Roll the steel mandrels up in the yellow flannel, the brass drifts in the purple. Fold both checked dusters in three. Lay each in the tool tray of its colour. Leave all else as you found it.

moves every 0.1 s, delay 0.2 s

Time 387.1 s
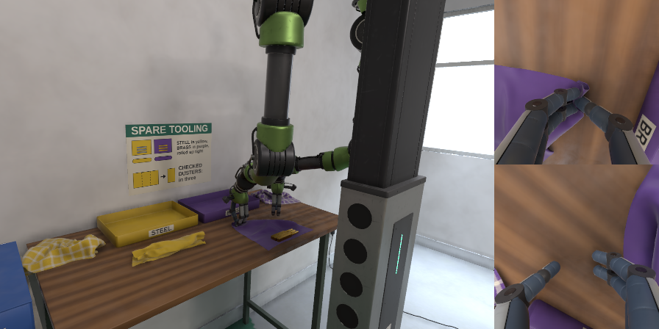C512 R536618564500600505495505400045t500468646i512530647m488531646e608535507 L495621533500600500433500575000t500506646i512496647m488496647e519535440

R487500465500490500500
R489505471499493500500
R491510478499494500500
R494513486
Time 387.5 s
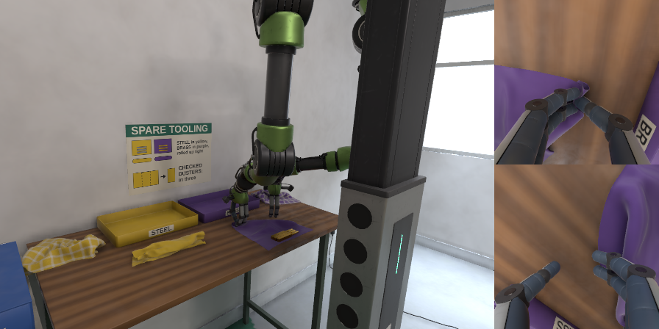C512 R532618555500600506505506400045t500468646i512530647m488531646e610535508 L495622533500600500433500575000t500506646i512496647m488496647e519535440

R497512493
R499508497
hold
R500501499m500500501
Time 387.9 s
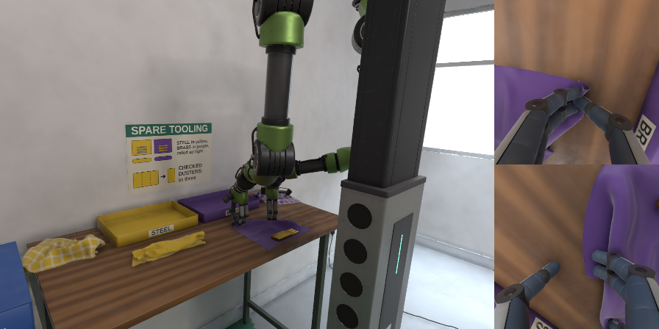C512 R530622551500600505508505400045t500468646i512530647m488531646e608535509 L495622533500600500433500575000t500506646i512496647m488496647e519535440

hold
Ri500501500
hold
R501501501
R502501503
R503501507501501500500
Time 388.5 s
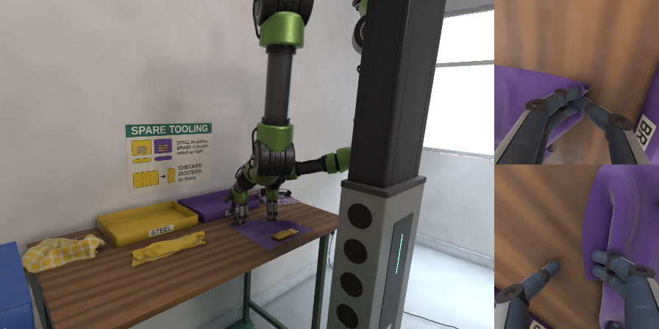C512 R530622550500600505509505400045t500468646i512530647m488530646e608535509 L495622533500600500433500575000t500506646i512496647m488496647e519535440

R505501510501502500500
R506501513501503500500
R507501515500503500500
R506501515500503500500
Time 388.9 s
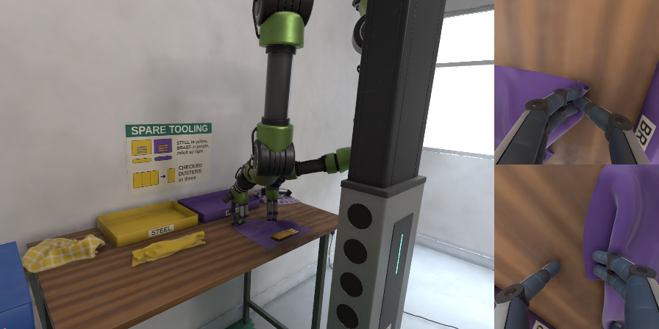C512 R530622553500600505507505400045t500468646i512531647m488531647e608535508 L495621533500600500433500575000t500506646i512496647m488496647e519535440

R506501514
R505501511501502500500
R504501508
R503501505
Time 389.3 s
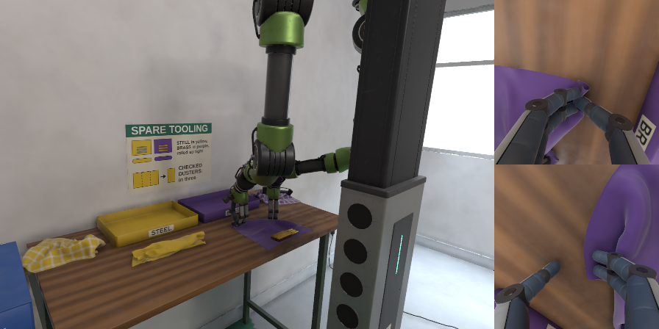C512 R532622557499600504504504400045t500468646i512531647m488531647e608535508 L495622533500600500433500575000t500506646i512496647m488496647e519535440

hold
Ri500499500
hold
hold
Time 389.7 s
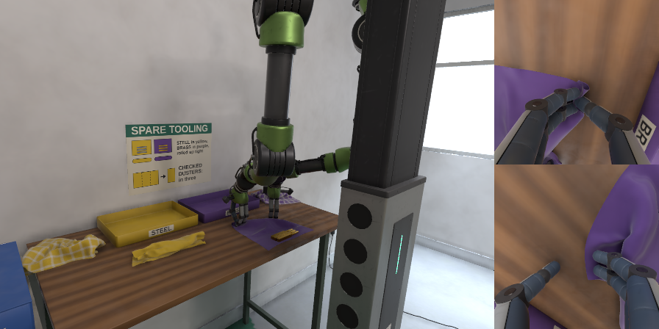C512 R532622559499600504504504400045t500468646i512531647m488531647e608535508 L495621533500600500433500575000t500506646i512496647m488496647e519535440

R503501503501502499500
R505501506501503499500
R508501510501505499500
R510501513501507500500
R512501515501508500500
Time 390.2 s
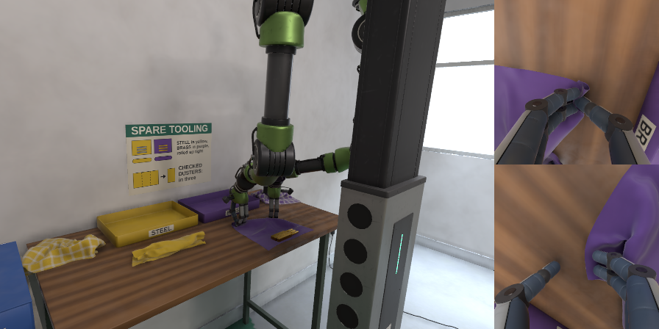C512 R533622560500600505501505400045t500468646i512530647m488531647e607535508 L495621533500600500433500575000t500506646i512496647m488496647e519535440

R513501516501509500500
R513501516501509499500
R512501516500508499500m500499500
R511501515500508499500
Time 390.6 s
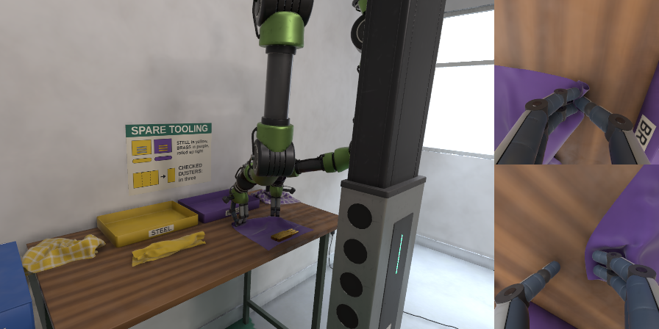C512 R537622565500600505492505400045t500468646i512530647m488531647e607535508 L495621533500600500433500575000t500506646i512496647m488496647e519535440

R510501513500507500500
R509501510501506500500
R507501507
hold
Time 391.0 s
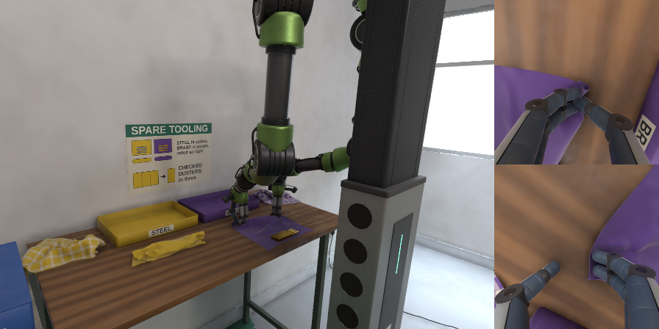C512 R540622570500600504484504401045t500468646i512530647m488530646e605535508 L495622533500600500433500575000t500506646i512496647m488496647e519535440

R503501502501501499500i500501500
hold
Rm500500501
hold
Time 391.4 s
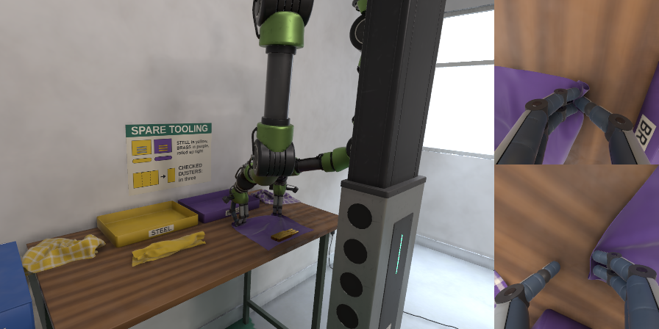C512 R540622571500600505482505402045t500468646i512531647m488530646e605535508 L495621533500600500433500575000t500506646i512496647m488496647e519535440

Ri500499500
R501499500500500500500t500505500i500495500m500495500
R501495500499499500500
R500491499498498500500t500505500i500495500m500495500
R499487497498496500500t500502500i500498500m500499500
R497487493497495500500t500506498i500495499m500495499
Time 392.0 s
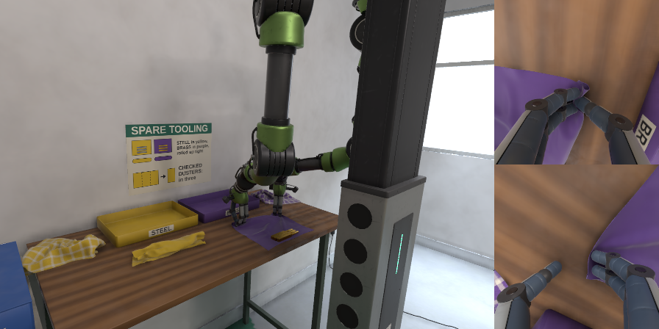C512 R540621571500600504483504402038t500472646i512527647m488527647e605535508 L495622533500600500433500575000t500506646i512496647m488496647e519535440

R495490489498495500500t500503500i500497500m500497500
R492493485498495500500t500505499i500496499m500496499
R490496481499495500500t500499500i500501500m500501500
R488497480499495500500t500499500i500500501m500500501
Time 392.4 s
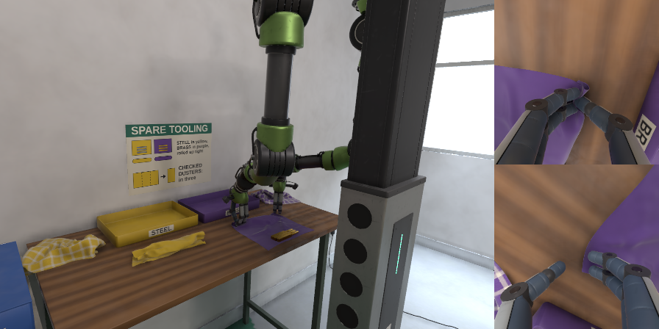C512 R539618569500600501488501401029t500477645i512523646m488523646e607535507 L495621533500600500433500575000t500506646i512496647m488496647e519535440

R488498479499495500500t500498501i500500501m500500501
R489501481
R490505483
R493510488
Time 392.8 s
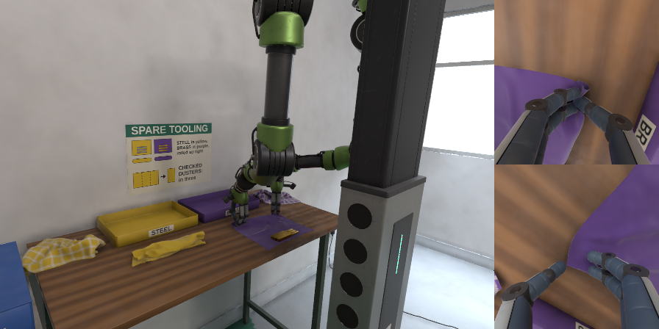C512 R535617563501600500493500400030t500476645i512523647m488523647e607535508 L495622533500600500433500575000t500506646i512496647m488496647e519535440

R496512492
R499512496
R500510498
R500507499
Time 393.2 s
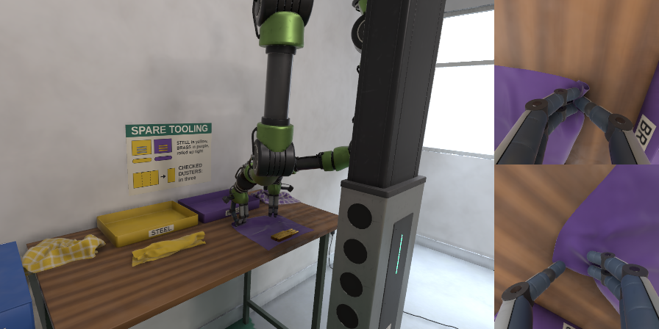C512 R533620559501600500494500400030t500476646i512523647m488523647e606535509 L495621533500600500433500575000t500506646i512496647m488496647e519535440

hold
hold
Ri500501500
hold
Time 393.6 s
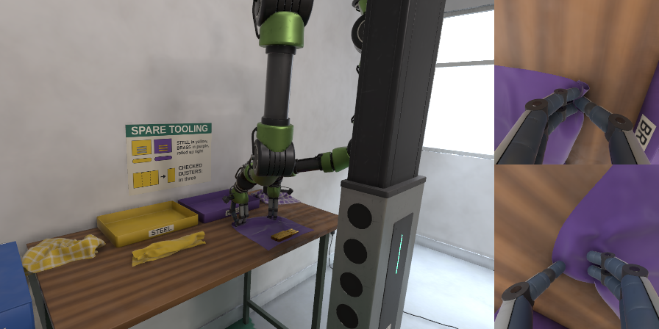C512 R533622559500600500494500400029t500476646i512522647m488523647e605535509 L495621533500600500433500575000t500506646i512496647m488496647e519535440

hold
R501501498t500505500i500495500m500494500
R501501495
R501501493t500505500m500494500
R501501492t500505500i500495500m500494500
R501501493t500505500i500496500m500494500
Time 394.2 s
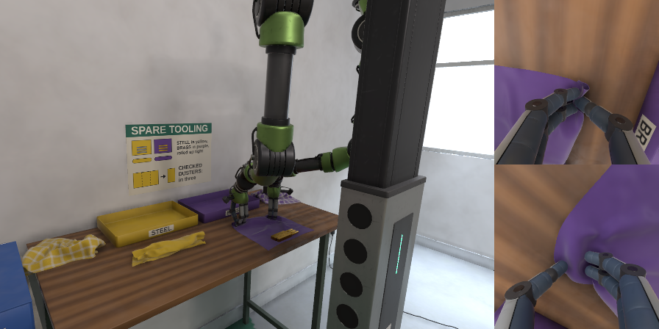C512 R533622558500600500494500400020t500480646i512518646m488517647e606535509 L495622533500600500433500575000t500506646i512496647m488496647e519535440

R501501493t500505500i500496501m500494500
R501501492t500505500i500496501m500494500
R501501492t500505500i500496501m500494500
R501501493t500505500i500496500m500494500
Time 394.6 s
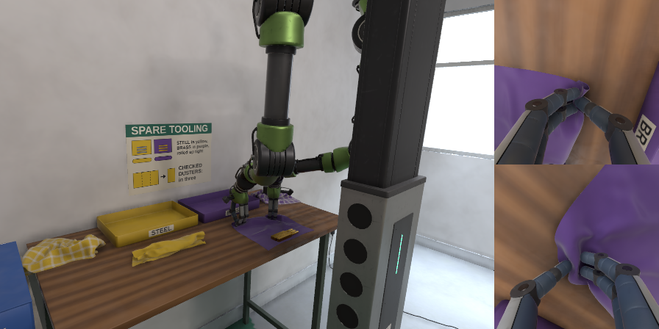C512 R533622556500600500494500400008t500486645i512512646m488510647e606535509 L495621533500600500433500575000t500506646i512496647m488496647e519535440

R501501495t500505500i500496500m500495500
Rt500505500i500496500m500494500
Rt500505500i500496501
Rt500501499i500495500
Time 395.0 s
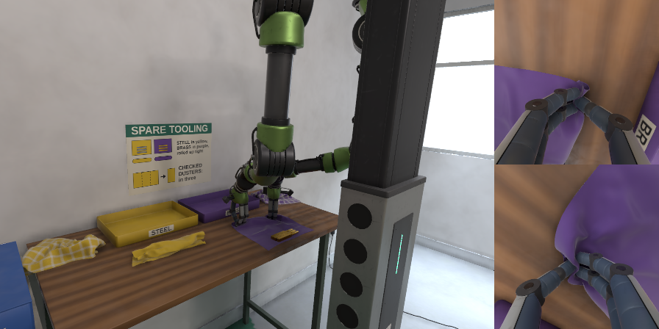C512 R532622555500600500494500400000t500490646i512507646m488505647e607535509 L495621533500600500433500575000t500506646i512496647m488496647e519535440

Ri500494500m500497499
Rt500508497i500495498m500493497
Rt500518492i500489494m500487493
Rt500526486i500483490m500480489
Rt500528484i500481489m500478488
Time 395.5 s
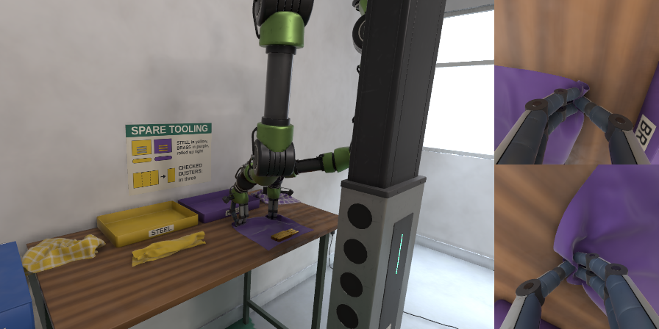C512 R532622555500600500494500400000t500491646i512504647m488503647e607535509 L495622533500600500433500575000t500506646i512496647m488496647e519535440

hold
Rt500526485
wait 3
R502498498500498500500 L501497499
R502495497500497500500 L502494498
R503490495500495500500 L503489497
R503486494500493500500 L504486495
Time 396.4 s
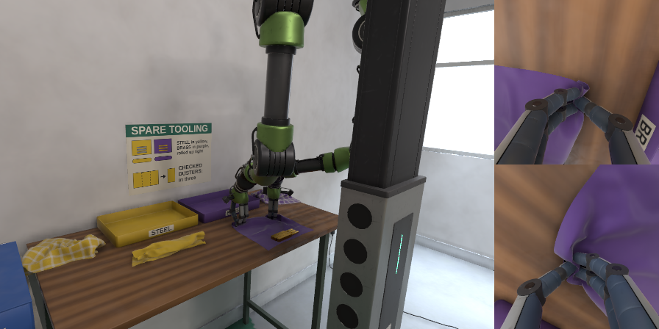C512 R533622554500600500496500400000t500491645i512504646m488503647e607535508 L495621533500600500433500575000t500506646i512496647m488496647e519535440

R503485493500492500500 L504485495
R503486494500493500500 L504487495
R502489495500495500500 L503489496
R502491497500496500500 L502492497
